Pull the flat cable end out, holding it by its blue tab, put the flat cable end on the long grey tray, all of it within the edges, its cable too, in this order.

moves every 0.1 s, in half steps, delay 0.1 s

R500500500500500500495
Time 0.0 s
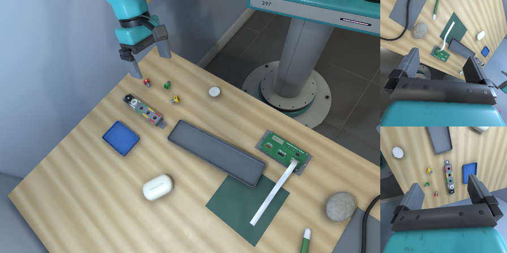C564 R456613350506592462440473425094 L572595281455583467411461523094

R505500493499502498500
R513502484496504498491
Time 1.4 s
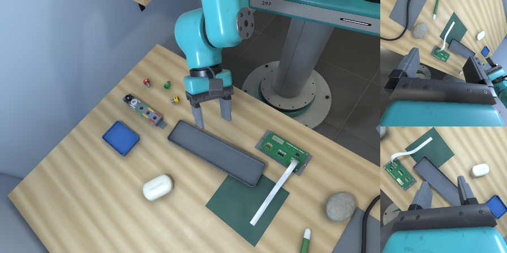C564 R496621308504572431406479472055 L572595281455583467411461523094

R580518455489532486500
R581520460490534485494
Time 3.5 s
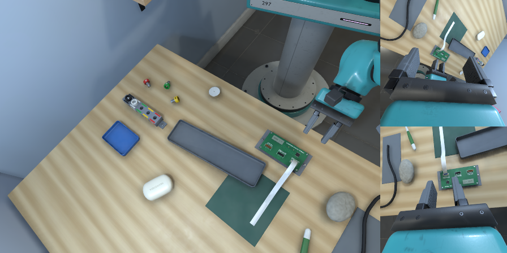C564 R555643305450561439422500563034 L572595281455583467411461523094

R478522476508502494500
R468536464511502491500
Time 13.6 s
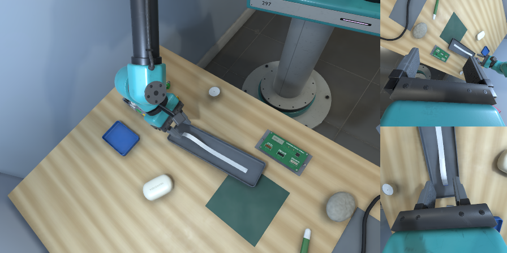C564 R468649321542586473446500416043 L572595281455583467411461523094

R493424504484504474540
R494428505486504473532
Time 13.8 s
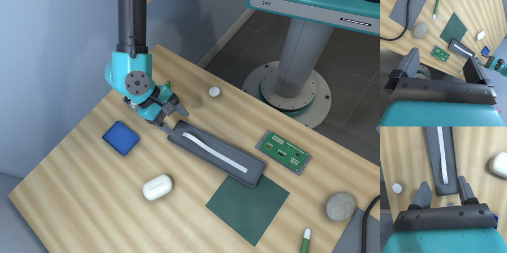C564 R468641321550581468446500416061 L572595281455583467411461523094

R493432504485502476500
R493440504487502477500
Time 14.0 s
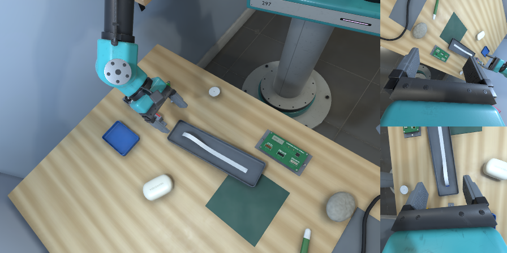C564 R467633322556574463445501417079 L572595281455583467411461523094

R495454504490502482500
R498468501494502489500
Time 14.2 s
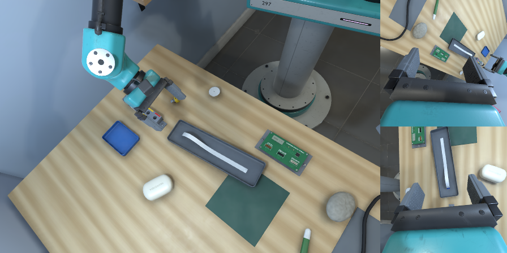C564 R466628322561569460444501417093 L572595281455583467411461523094

R500484500496502495500
hold
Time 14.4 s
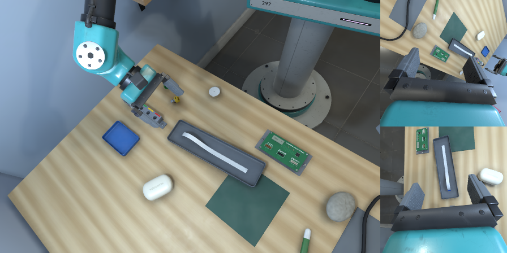C564 R466622322564563457443501418093 L572595281455583467411461523094

hold
hold
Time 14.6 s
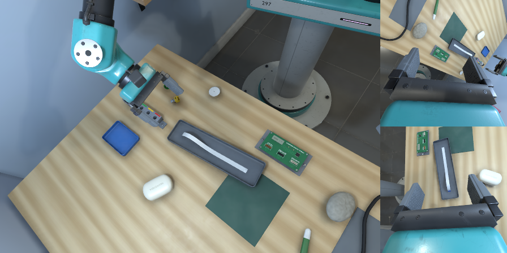C564 R466622322564562456443501418093 L572595281455583467411461523094

hold
hold
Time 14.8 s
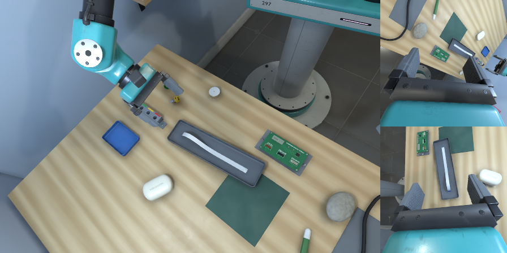C564 R466622322565562456443501418093 L572595281455583467411461523094

hold
hold
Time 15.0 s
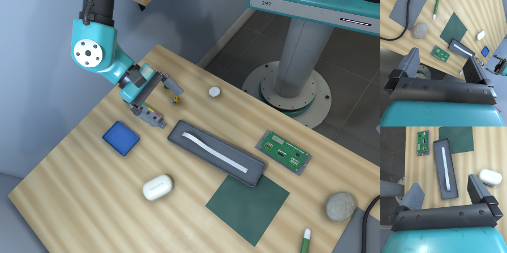C564 R466622322565562456443501418093 L572595281455583467411461523094

hold
hold
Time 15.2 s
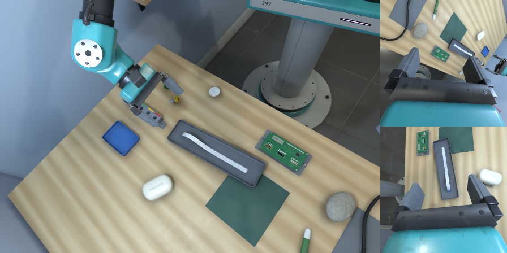C564 R466622322565562456443501418093 L572595281455583467411461523094

done
